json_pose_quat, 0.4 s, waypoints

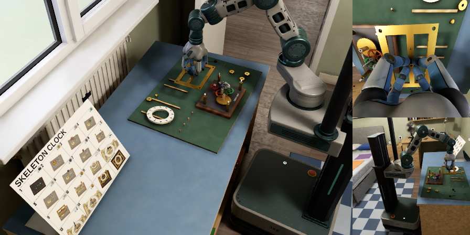R 575 47 140, 1 0 -100, 73 -68 1, 16, tips 0 -18 156, 15 0 158, 0 18 157, -16 0 157. Base. Camera -13 1253 1139, 35 -62 -70, -87 -49 0
{"arm": {"position": [0.575, 0.047, 0.140], "rotation": [0.003, 0.917, 0.400, 0.002], "gripper": 0.016, "thumb": [0.000, -0.018, 0.156], "index": [0.015, 0.000, 0.158], "middle": [0.000, 0.018, 0.157], "ring": [-0.016, 0.000, 0.157]}, "base": [0.000, 0.000, 0.000]}

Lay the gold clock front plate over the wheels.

{"arm": {"position": [0.447, 0.031, 0.171], "rotation": [0.002, 0.917, 0.399, 0.000], "gripper": 0.001, "thumb": [0.000, -0.005, 0.150], "index": [-0.008, 0.000, 0.144], "middle": [0.000, -0.003, 0.145], "ring": [0.006, 0.000, 0.145]}}
